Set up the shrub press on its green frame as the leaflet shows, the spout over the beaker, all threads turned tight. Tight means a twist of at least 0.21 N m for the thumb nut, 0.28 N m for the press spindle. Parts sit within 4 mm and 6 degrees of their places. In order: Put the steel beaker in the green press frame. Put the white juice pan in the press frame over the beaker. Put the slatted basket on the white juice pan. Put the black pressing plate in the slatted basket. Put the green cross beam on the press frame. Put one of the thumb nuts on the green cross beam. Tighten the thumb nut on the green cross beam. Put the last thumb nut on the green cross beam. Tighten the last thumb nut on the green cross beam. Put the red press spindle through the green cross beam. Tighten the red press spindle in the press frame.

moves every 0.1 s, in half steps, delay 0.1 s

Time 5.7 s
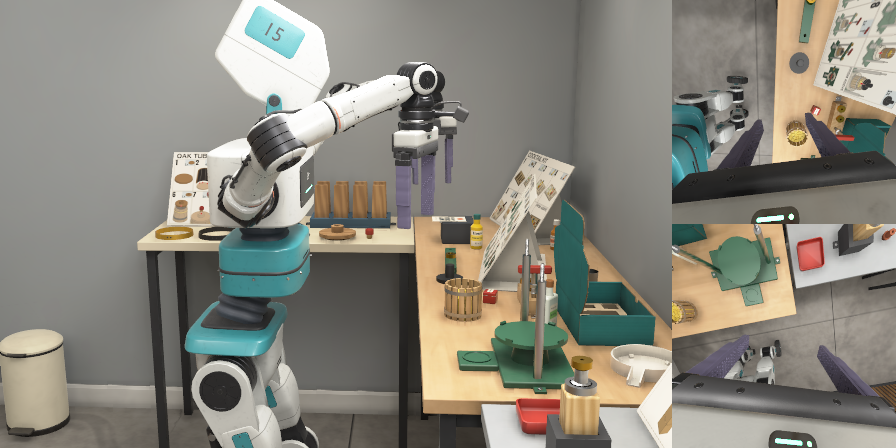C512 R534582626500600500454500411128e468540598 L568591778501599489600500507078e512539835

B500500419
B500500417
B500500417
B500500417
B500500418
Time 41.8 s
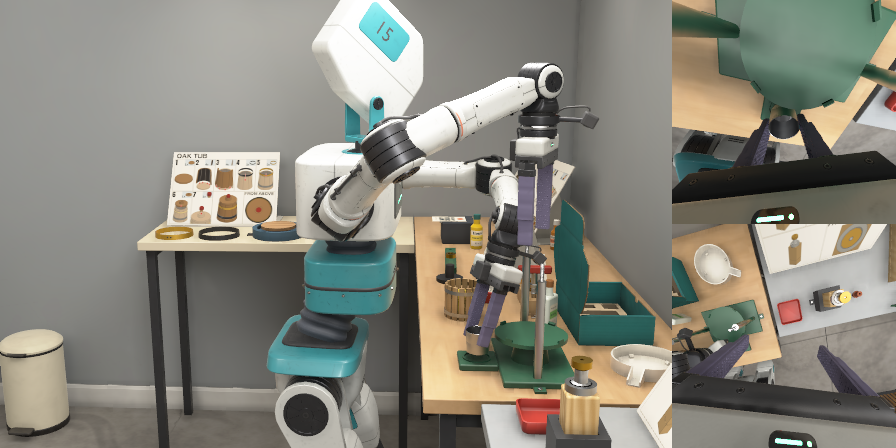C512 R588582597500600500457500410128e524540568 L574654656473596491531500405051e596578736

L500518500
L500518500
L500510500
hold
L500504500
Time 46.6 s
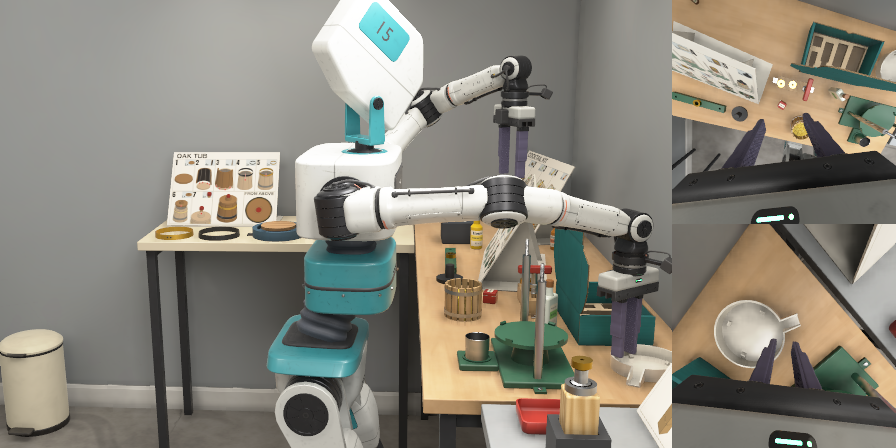C512 R647655639500600500414500449028e578570616 L612582761500600500531500405070e561543808

R500506500500502500500
R501518498500504500500
R503528499
R502532501
R500528500
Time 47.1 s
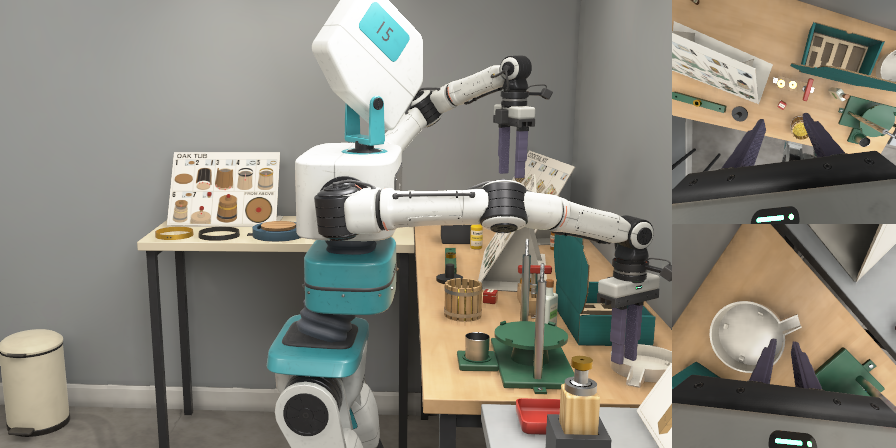C512 R648660639500600500413500450028e579574617 L612582761500600500531500405070e561543808

R499524497
R501516498
hold
hold
R500500500500500500472
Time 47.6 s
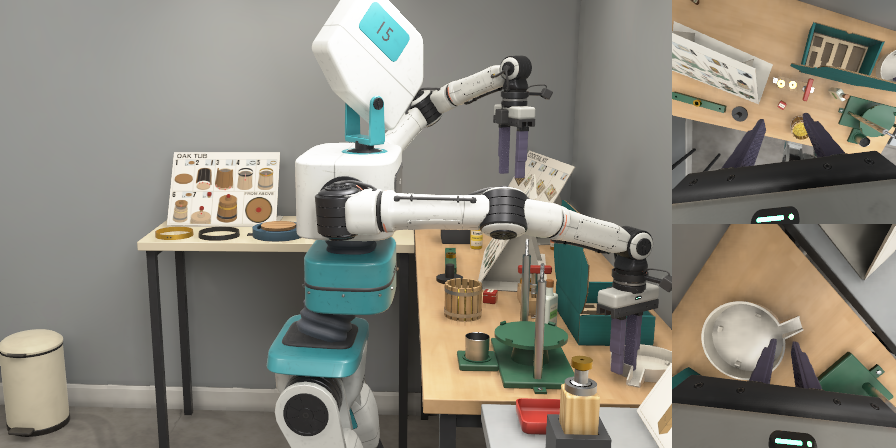C512 R648664638500600500413500450028e579576617 L612582761500600500531500405070e561543808

hold
hold
hold
hold
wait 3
R500478500500506500500
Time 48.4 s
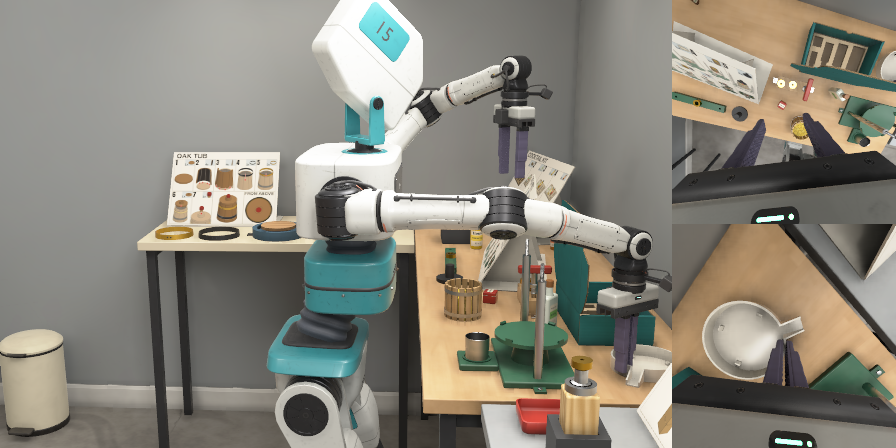C512 R648664638500600500413500450005e579576617 L612582761500600500531500405070e561543808

R498452499500512500500
R494424498501528498500
R482410498501542498500
R466410497500548500500
R450422496500550500500e469424456
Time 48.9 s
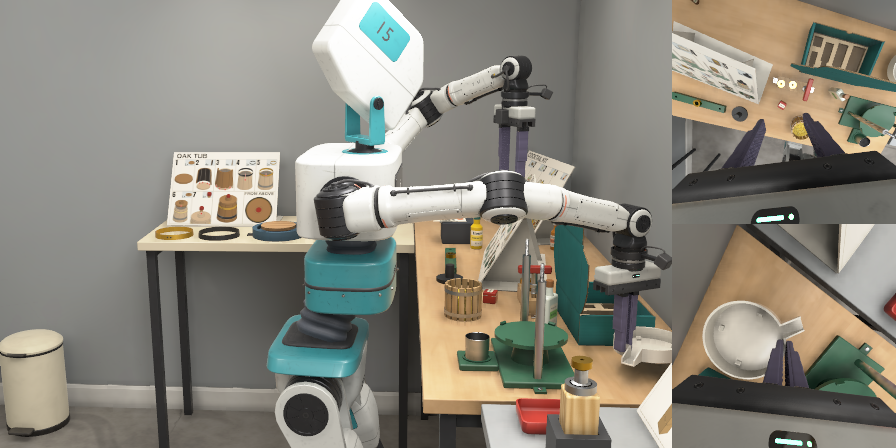C512 R645647638500600499404500473005e575562611 L612582761499600500531500405070e561543808

R441430502500548500500e463426457
R437432512502546501500e462430466
R438434526502542501500e465436480
R438442536500538500500e468442491
R433460545500530500500e470450495
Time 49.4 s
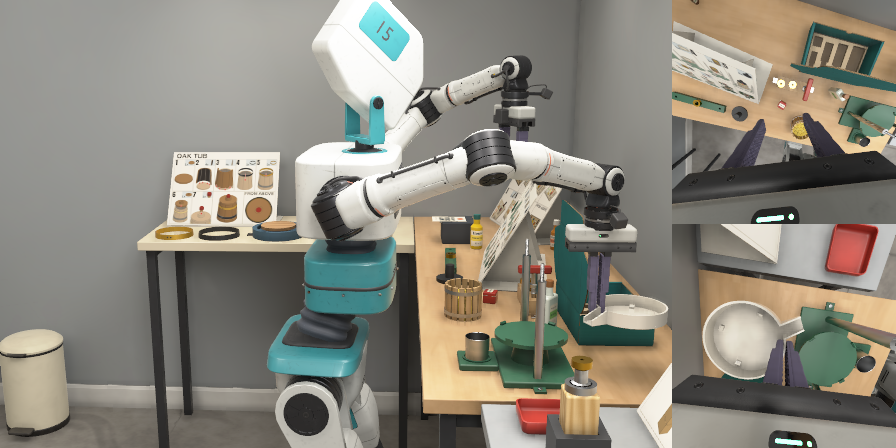C512 R629629642500600500401500516005e566543603 L612582761499600500531500405070e561543808

R423482548500522500500e470456495
R416506548502516501500e474466495
R411520545502514501500
R412532543500512500500
R415538540500512500500
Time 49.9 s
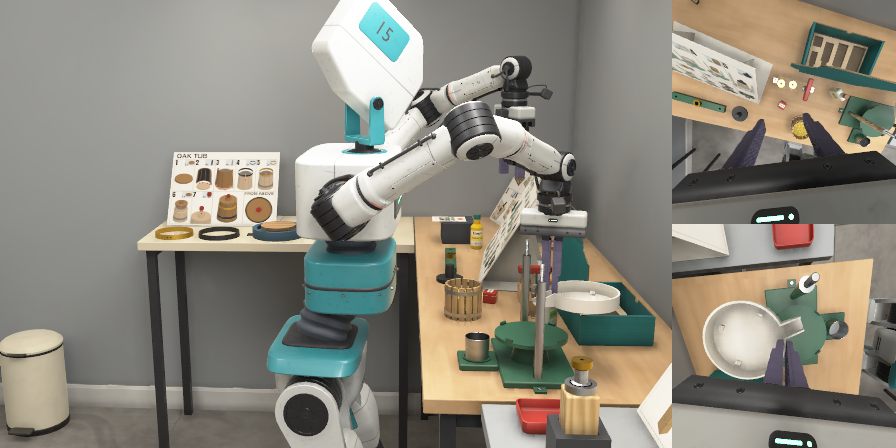C512 R607628654500600500406500534005e560534603 L612582761499600500531500405070e561543808

R422542535500514500500
R433542530500516500500e499484521
R454536520500518500500e502488523
R474526511500520500500e504494517
R490512505e502498508 L500500500
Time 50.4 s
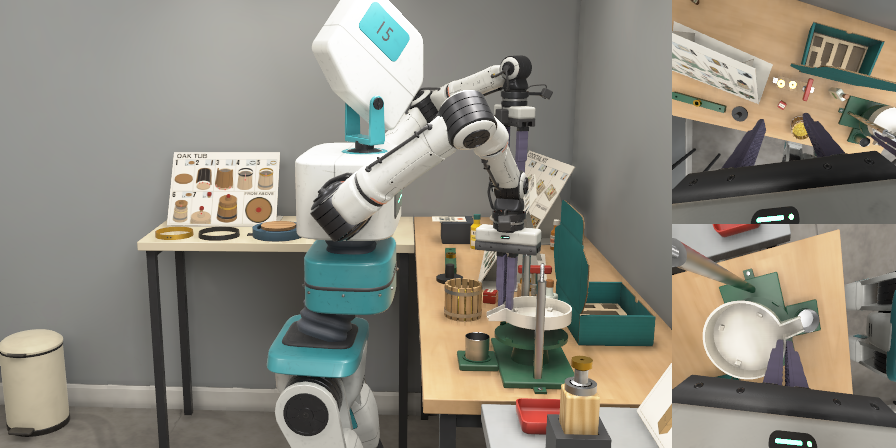C512 R589639662500600499412500548005e560531608 L612582761500600500531500405070e561543808

R497502501500504500500e499498502
Re497498501
hold
hold
R500504500499500497500
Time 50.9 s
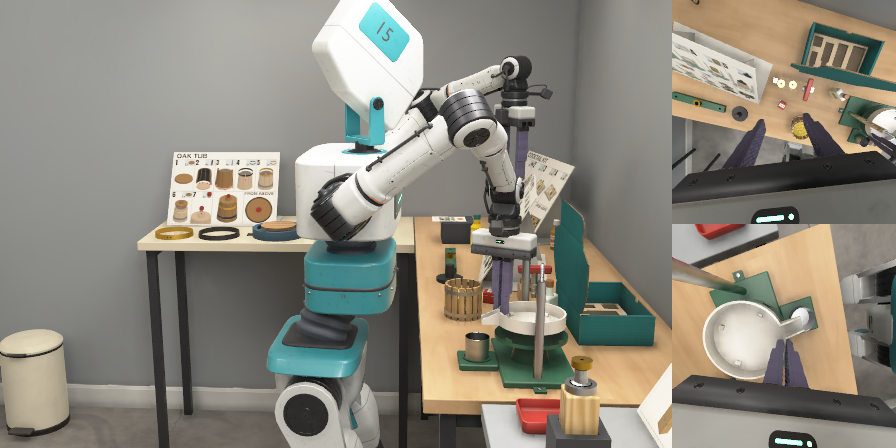C512 R589640663499600500414499551005e560531608 L612582761500600500531500405070e561543808

R500508500498500496500
R500514500
R502520501
R502522501
R500518500
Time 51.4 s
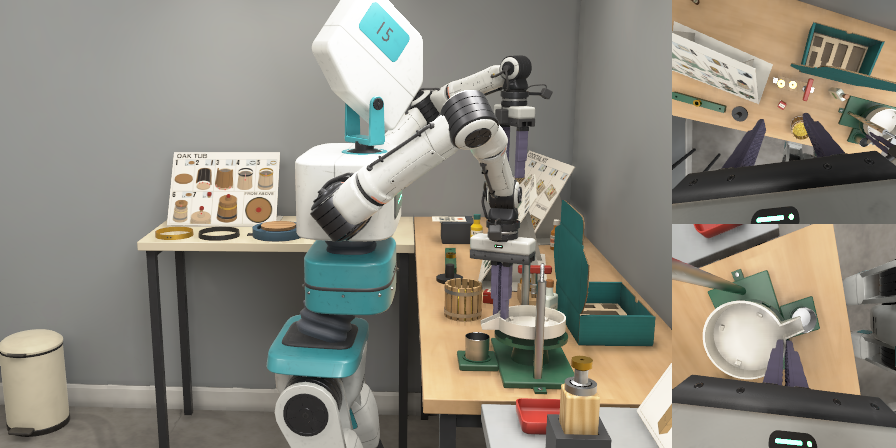C512 R589645663500600499414501551005e562533610 L612582761500600500531500405070e561543808

hold
R500502500
hold
hold
R500504500500500500517
hold
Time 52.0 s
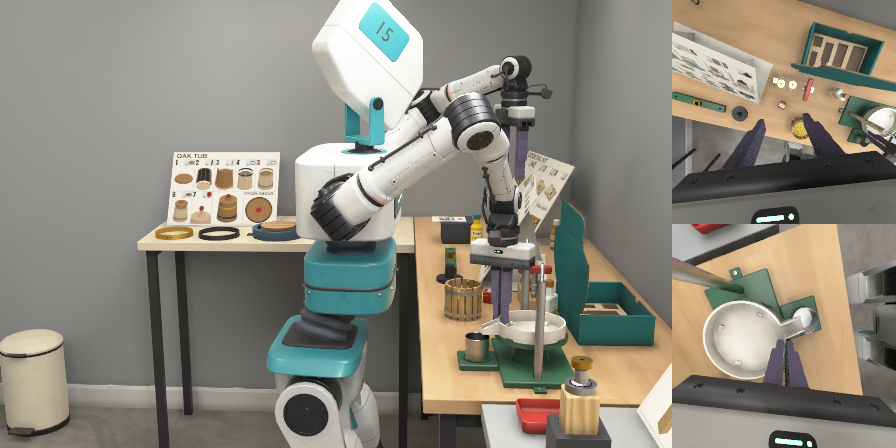C512 R589646663500600499414501551005e562533610 L612582761500600500531500405070e561543808

hold
hold
hold
hold
hold
hold
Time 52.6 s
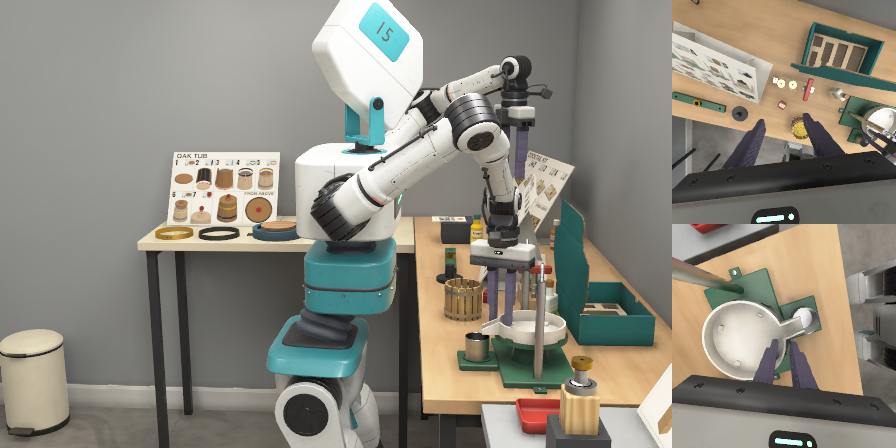C512 R589646663500600499414501551022e562533610 L612582761500600500531500405070e561543808

R500480500 L488514485502486497500
R500458500 L476528470503468495500
R498450492 L463542457504454493500
R498450482 L456556447504442491522
R498442463 L452564445507436490500e498484492
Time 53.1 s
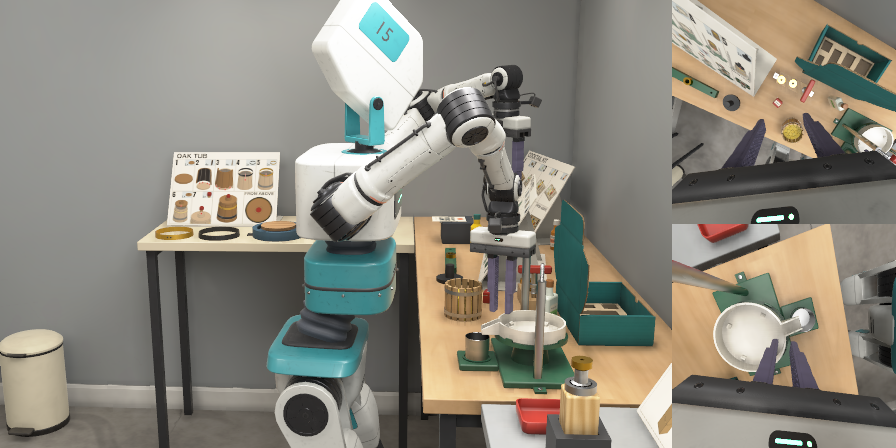C512 R588637661501600499414501551022e557530606 L605591752505600504560500420070e560543809

R497432446 L452568445507434493540e507474478
R494428432 L453572448507432493540
R493428426e442504424 L455576452509432494529
R495428423e443512427 L457578456509432497500
R497428420 L456582457508432498500
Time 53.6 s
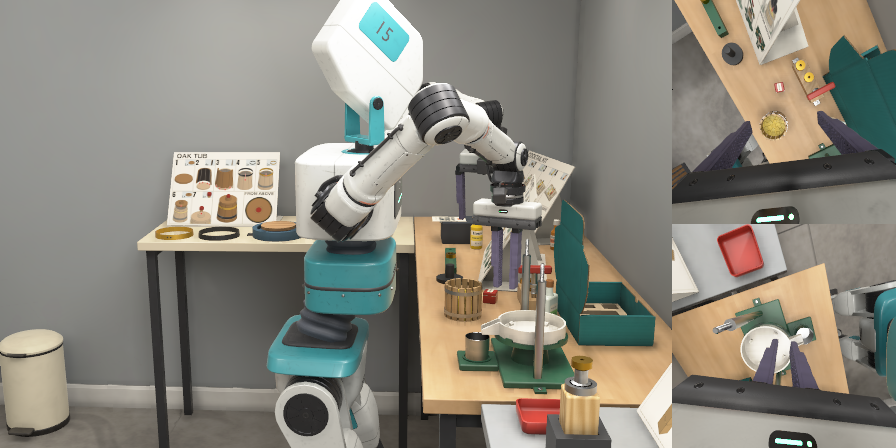C512 R587617643501600500414501551022e541528587 L593611738505598517596500471122e566536798

R496428421e446518444 L456584462510434499500
R496428421e454526446 L457586467510436499500
R498430418 L464586479509438501500
R501432417 L469582492509442501500
R503432418 L479564503506454502500
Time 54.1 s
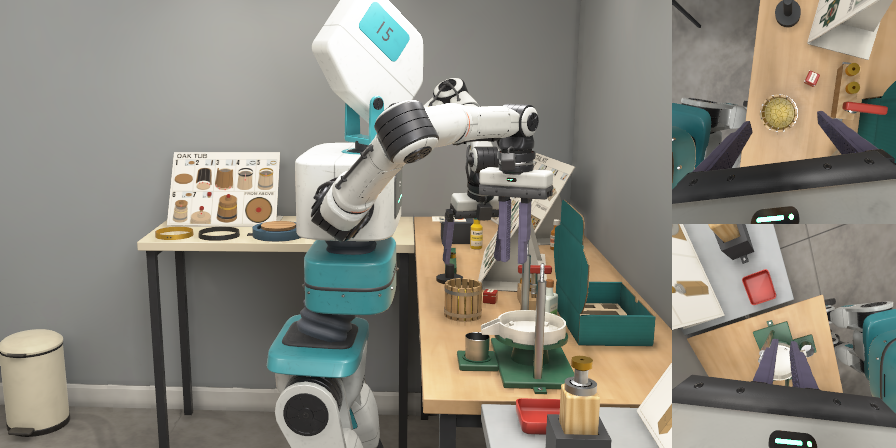C512 R586598621501600500414501551022e528534574 L582634732492596527596500530122e579535780

R507434416 L488544507502470501500e521534501
R510442416499500502500 L495522504500484500500e513528513
R512452419 L498506503
R509466434
R505476456
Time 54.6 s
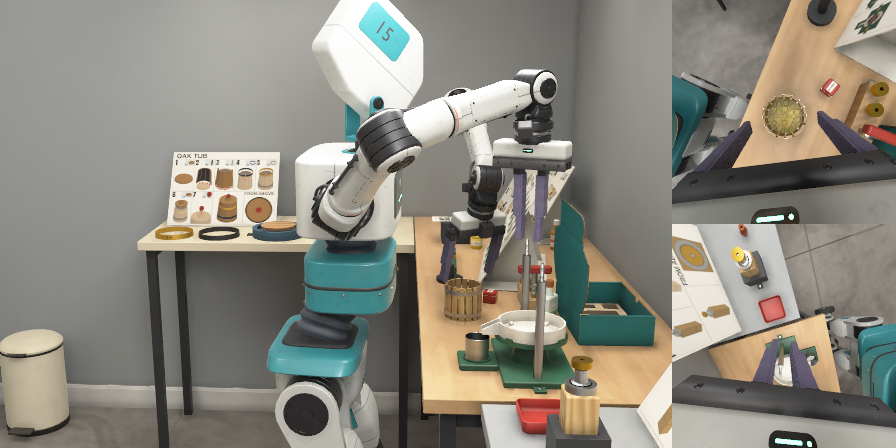C512 R588583600500600501414500550022e522536570 L580640733487595527590500543122e582540780

R503488478
R503496492
hold
hold
L501512503
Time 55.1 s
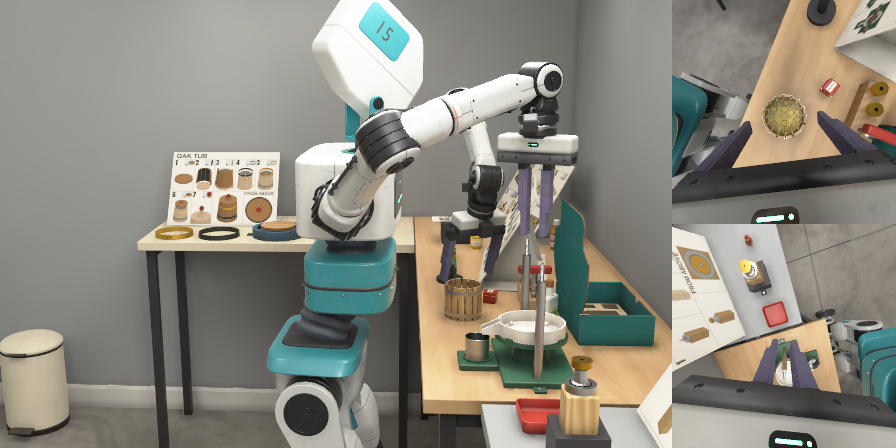C512 R588582597500600500414500551022e522536570 L580640733487596527590500543122e582540780

L498522506
L496528509e510526507
Re498494503 L496530509e513536513
L493532510e511532512
L495532508
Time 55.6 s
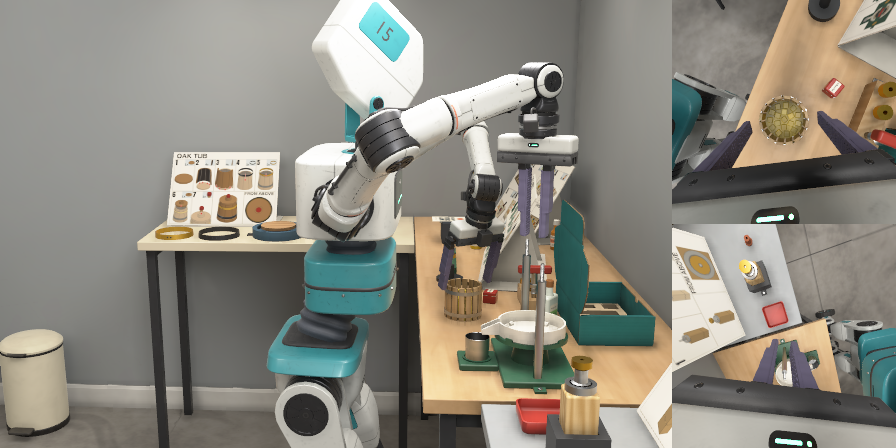C512 R588582597500600500414500551022e522536570 L579648735487596527590500543122e585547782

L497528508
L498520506e506522506
L498510503
hold
L500500500
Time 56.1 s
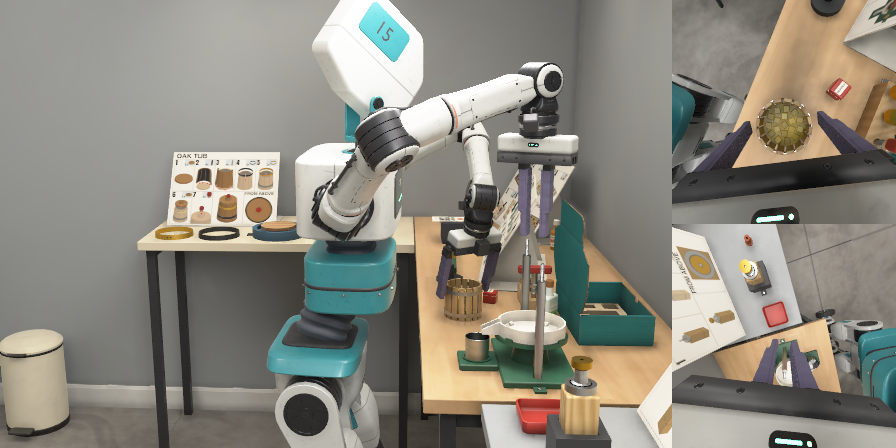C512 R588582597500600500414500551022e522536570 L579652736487596527590500543122e586551783

L500500500500500500460
L500500500500500500460
L500500500500500500460
hold
L500500500500502500460
L500500500500500500490
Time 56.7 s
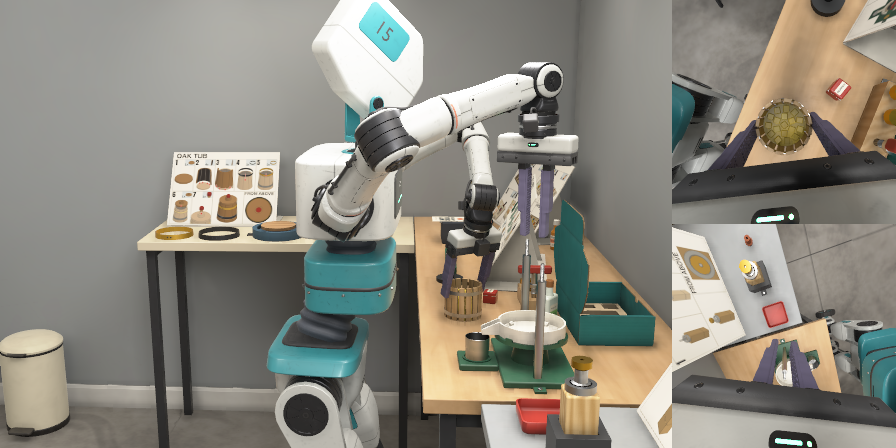C512 R588582597500600500414500551022e522536570 L579652736487596527590500543094e586550783

L500500500500500500490
L500500500500500500490
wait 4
L501484498500498500500
L500466493500494500500
L499448476500482500500
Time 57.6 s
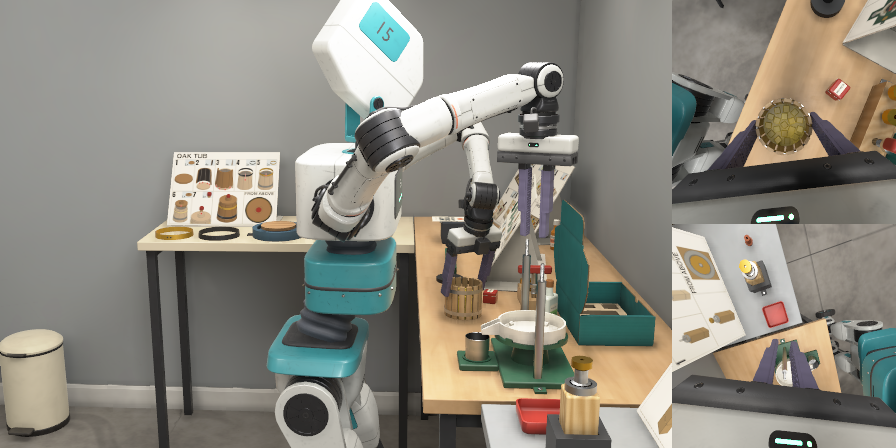C512 R589582597500600500414500551022e522536570 L579649736487596526589500545094e585549784

L499438454500466500500
L498432434500450500500
L499430421500440500500
L499432413500436500500e499464454
L499436409500436500500e497462450
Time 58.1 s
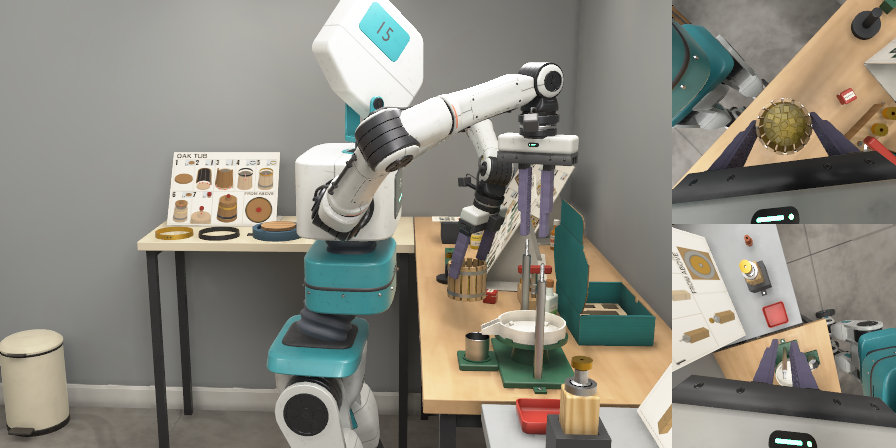C512 R588582597500600500414500551022e522536570 L578631718476595518559500581094e584541776

L501440407501436498500
L504444405501434498500
L507448402498434499500
L509454398498436499500
L514460397498436499500
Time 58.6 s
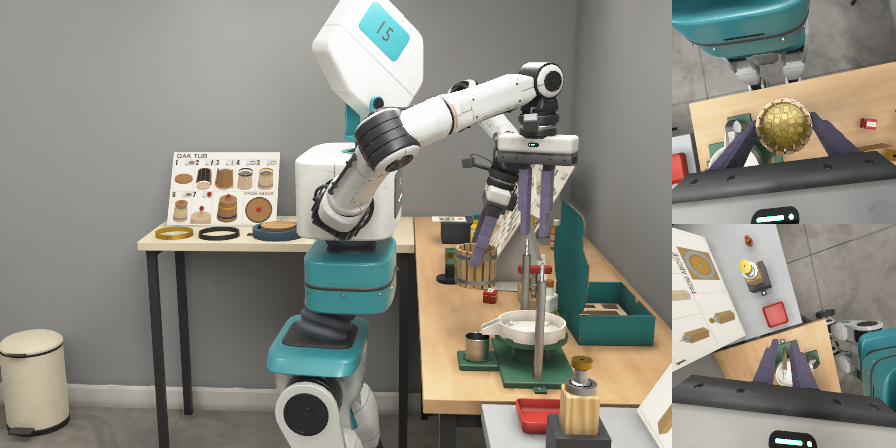C512 R588582597500600500414500551022e522536570 L579617691470596501501500600094e583533761

L520468396500434500500
L530476398500434500500e489482436
L541488400498434499500e488486435
L555502407498434499500e494498439
L567516419499434497500e499510442
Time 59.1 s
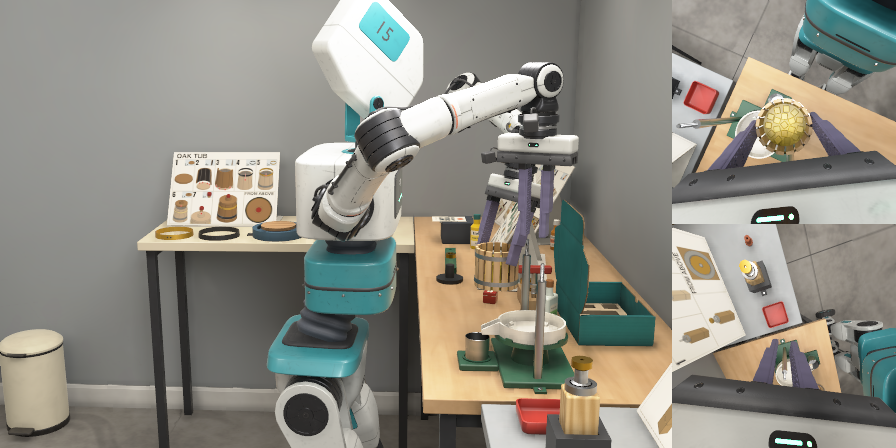C512 R588582597500600500414500551022e522536570 L589613664475595484442499582094e581530744

L571532439499436497500e504516453
L564544456498444499500e505518463
L547546476498458499500
L524538492500470500500
L510520499501484498500
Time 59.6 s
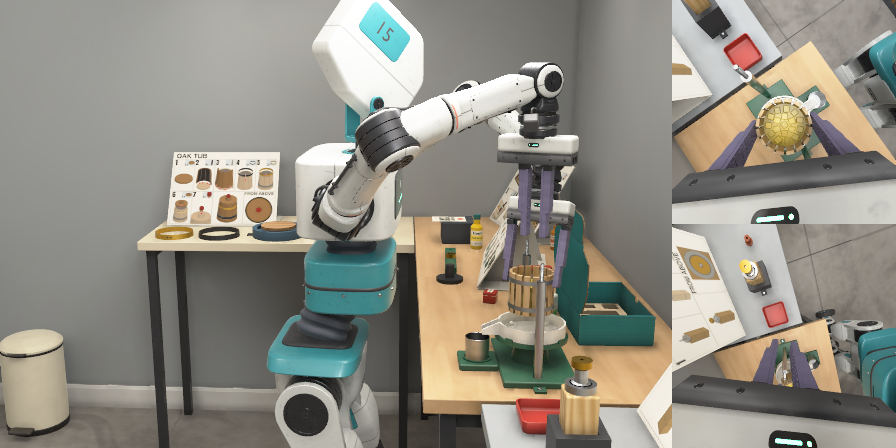C512 R589582597500600500414500551022e522536570 L602623653486595474412499547094e582534734

L503506502
hold
L499498502
hold
L499502502
L499506502
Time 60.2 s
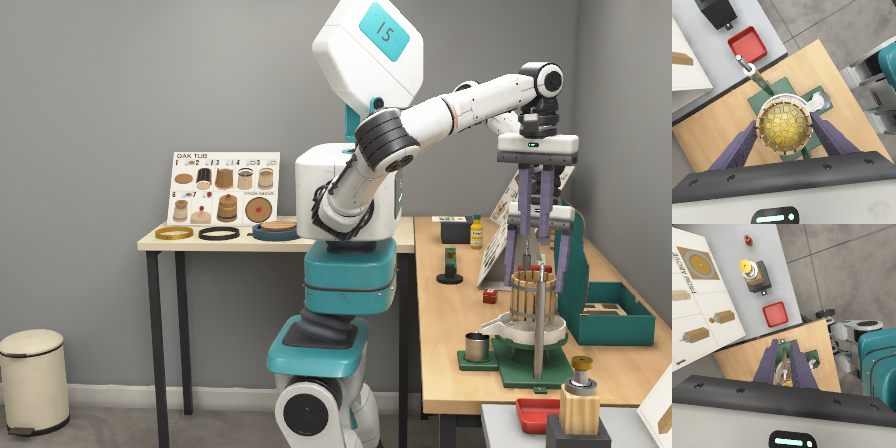C512 R588582597500600500414500551022e522536570 L603625653487596474411500545094e582534734

L499516502
L499524502
L499526502
L500524500
L500520500
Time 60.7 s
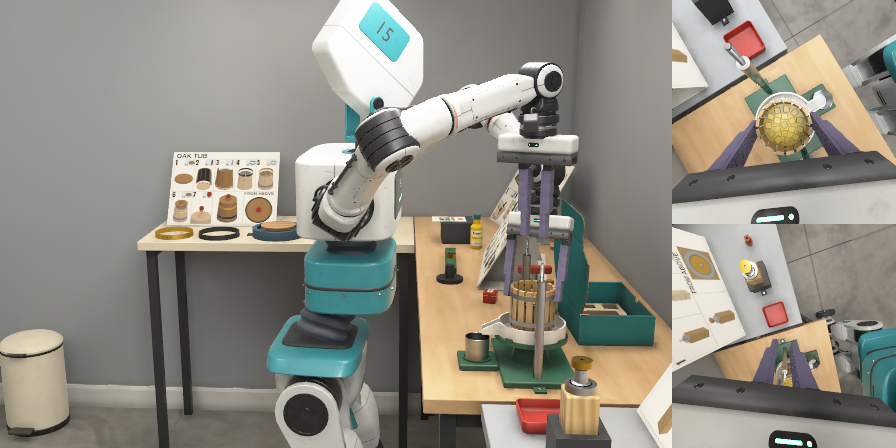C512 R588582597500600500414500551022e522536570 L602631653487596474411500545094e583536733

L500516500
L500508500
L499502502
hold
L499500502500500500500
L499502502500500500520
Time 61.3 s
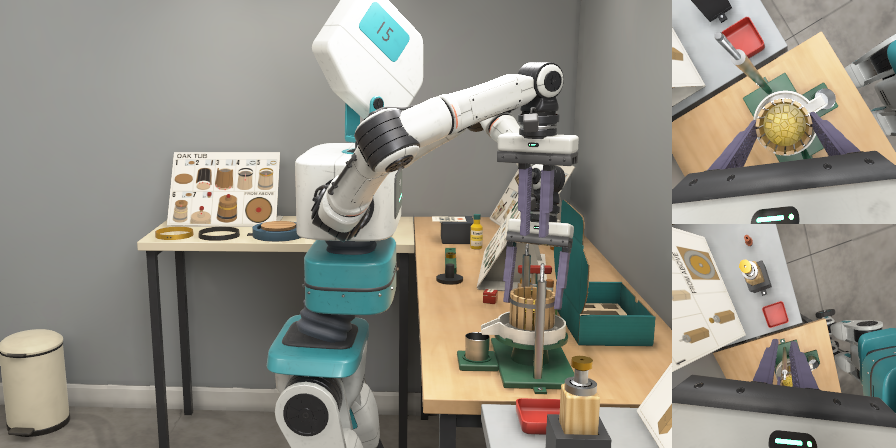C512 R588582597500600500414500551022e522536570 L602633653487596474411500545094e584537733

hold
hold
hold
hold
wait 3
L504478505
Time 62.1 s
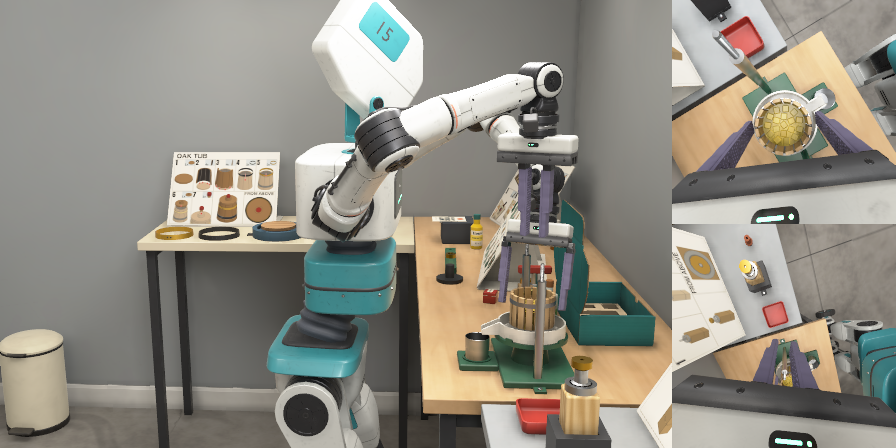C512 R588582597500600500414500551022e522536570 L602634653487596474411500545114e584537733

L507454512
L507434519
L504424527500502500500
L490420537503508499500
L473424549506514499500
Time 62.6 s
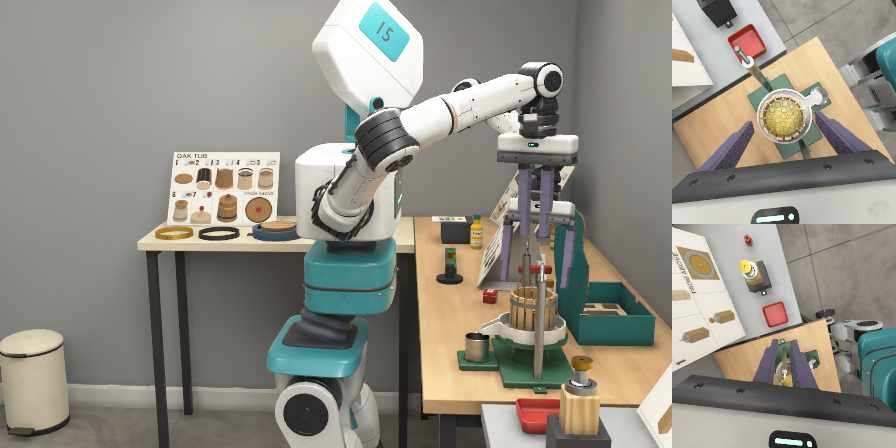C512 R588582597500600500414500551022e522536570 L604618658487596474411500546114e580529741

L451438564507522497500
L437456576509530494493
L433476585512538493500
L436492592513544492474
L455506595512550489500
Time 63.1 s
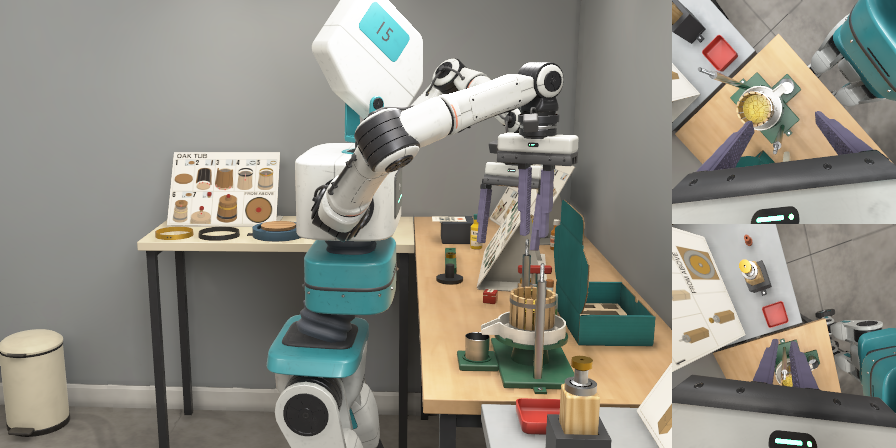C512 R588582597500600500414500551022e522536570 L589606678487598485427501568102e571519757

L479516598513554487477
L507524600513556484500
L529528602512558482484e492510564
L542530604509554482500e492518571
L546530602505550484500
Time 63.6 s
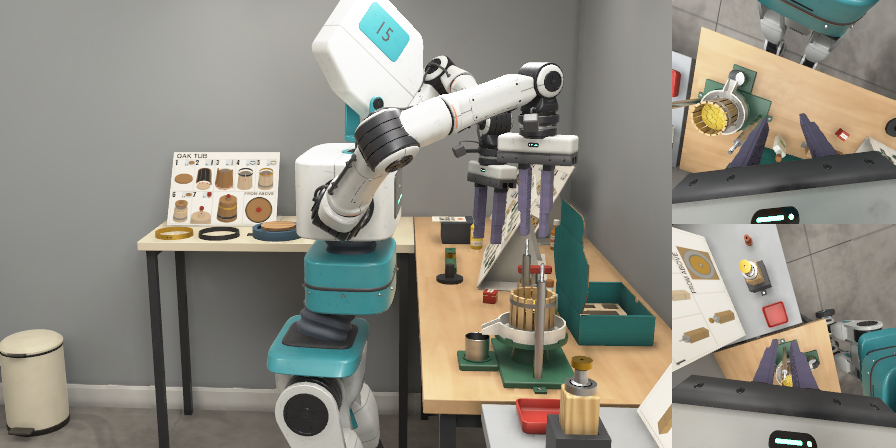C512 R588582597500600500414500551022e522536570 L589611705499600499471501596052e568521776

L539530602504544486500e493552598
L532530602503540485500e490574611
L522526605502536487500e476586618
L513524609500532488497e460598617
L501522608501526491500e444610612
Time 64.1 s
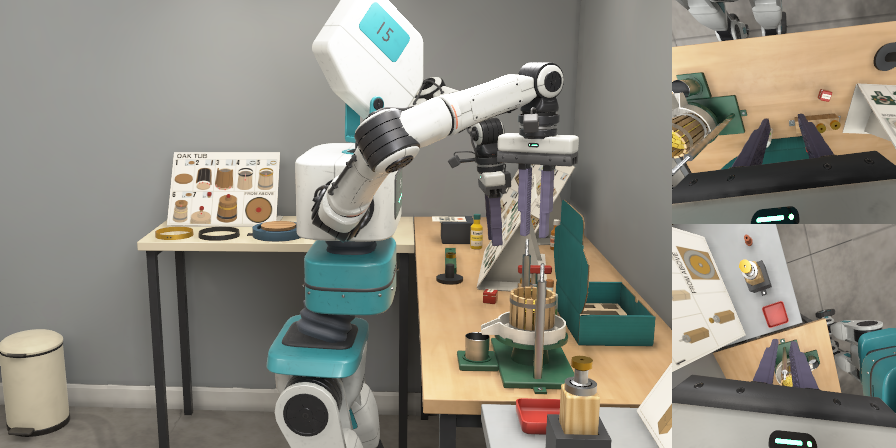C512 R588582597500600500414500551022e522536570 L598619733511599498510501600052e562542807

L492522607501522491500e427616598
L485520607501520491500
L478520607500520493500
L475520605501518496500
L473520604501516496500
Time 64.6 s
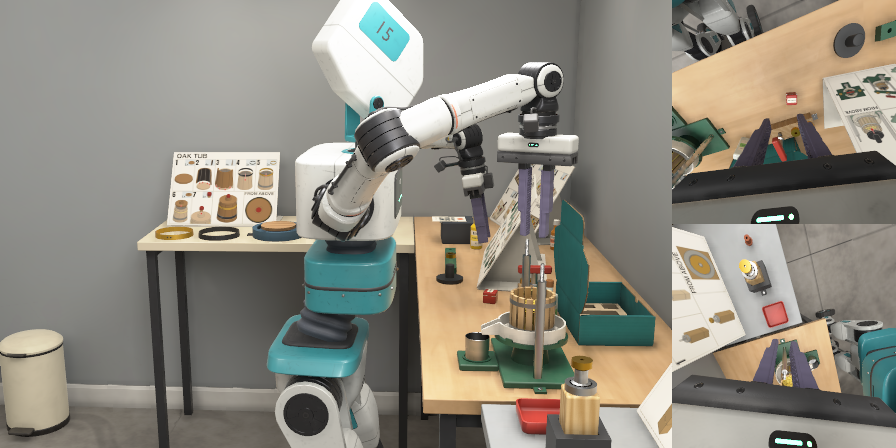C512 R588582597500600500414500551022e522536570 L594624762519598493531501595049e536576828

L470522605501514496500
L467524602501514496500e394598491
L465528601499514497500e394562484
L464530600499514497500e394532479
L465536601500512496500e398508477
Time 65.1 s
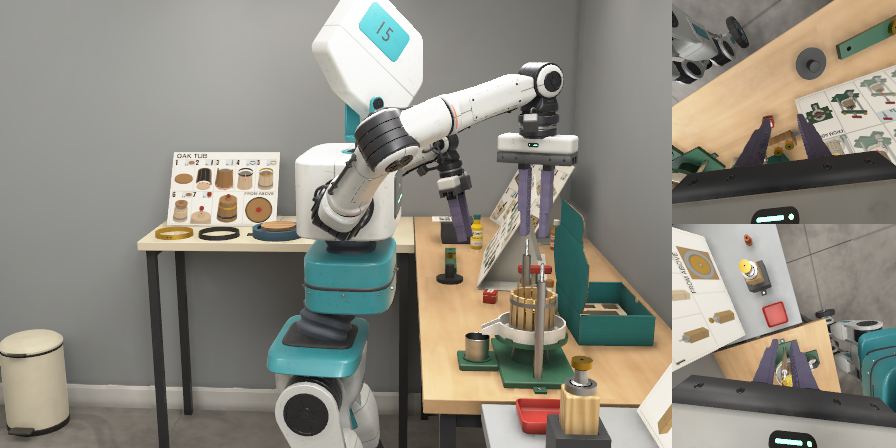C512 R588582597500600500414500551022e522536570 L586631790522597488544501590049e507599825

L467542598500512496500e408498476
L473550582499514497500e434506476
L483556563499512497500e456514479
L493556536499510497500e475512486
L501544513499506497500e488508492
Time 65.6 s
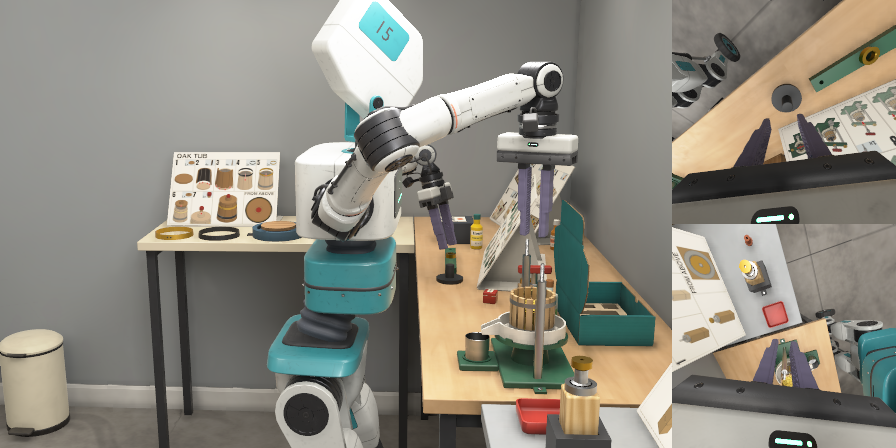C512 R588582597500600500414500551022e522536570 L579644811524596484555501584049e491601820

L503524502501502498500
L502508501
hold
hold
L504510498
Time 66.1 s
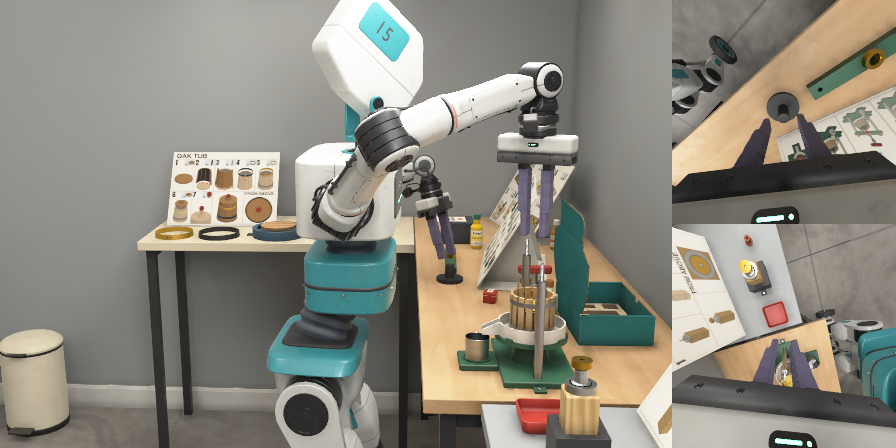C512 R588582597500600500414500551022e522536570 L579649812525595483557500582049e490602819

L505522496
L508532495
L509536494
L509532494e503506499
L507522497e506508499
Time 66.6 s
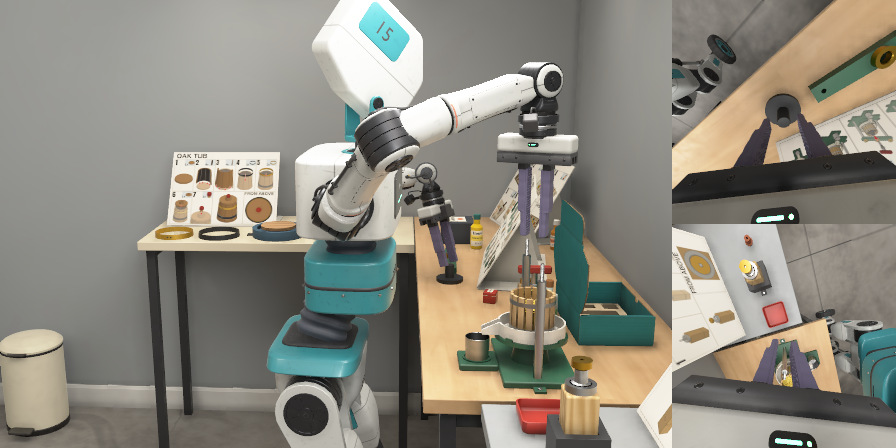C512 R588582597500600500414500551022e522536570 L581656811524596483557500582049e490602819

L503512499
hold
L500500500
L500498500500500500460
L500500500500500500460
L500500500500500500460
hold
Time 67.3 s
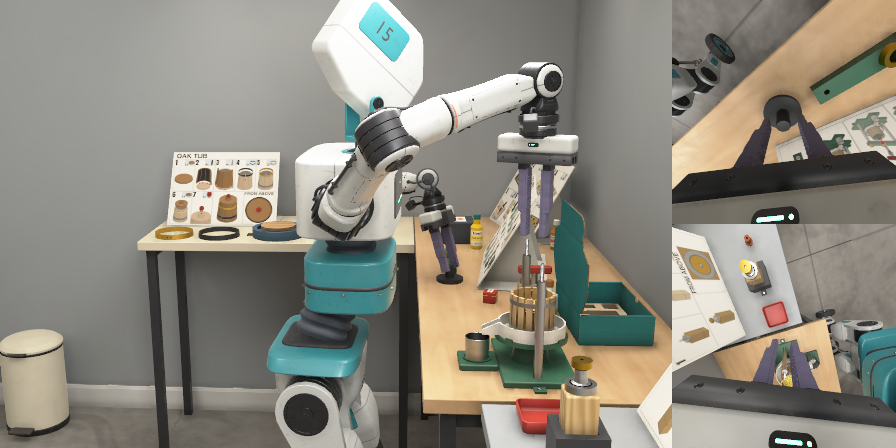C512 R588582597500600500414500551022e522536570 L582658810525596483557500582049e491603819

hold
L500500500500500500469
hold
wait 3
L501478498
L503456492
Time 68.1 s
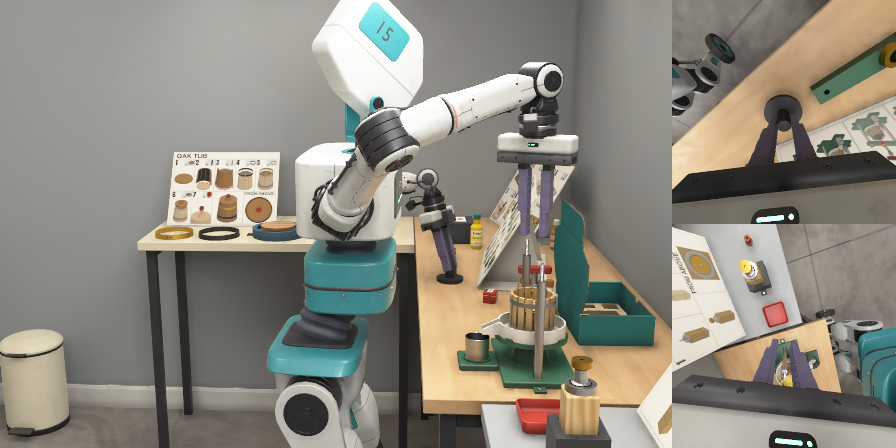C512 R588582597500600500414500551022e522536570 L582658810524596483557500582025e491602819

L510440473e521492511
L519432453e537492517
L526432434e548484522
L530440421e556476524
L529446414e565470525
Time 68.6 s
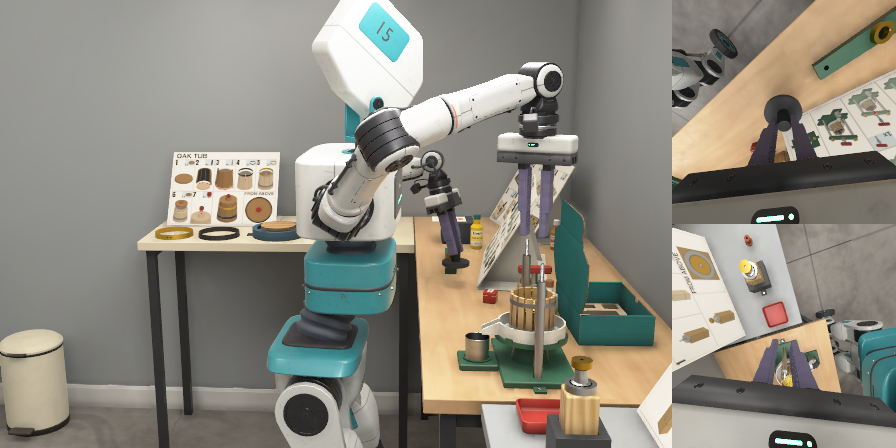C512 R588582597500600500414500551022e522536570 L586641799524596484556500583025e501598824

L527450410e574466522
L527454408e578460520
L526458405e583450516
L522460404e587444509
L520462403
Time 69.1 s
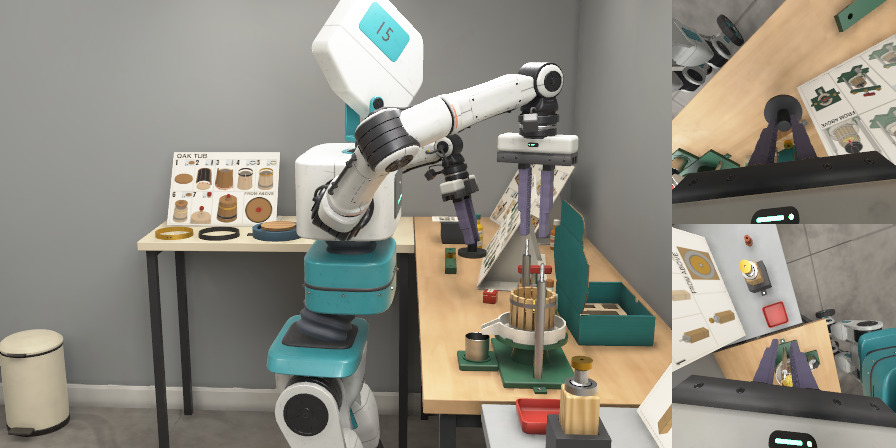C512 R588582597500600500414500551022e522536570 L593628774524596484556499583025e524585829

L515466400
L510466399
L506468399e593426470
L503470400e588420460
L497470398e585424450
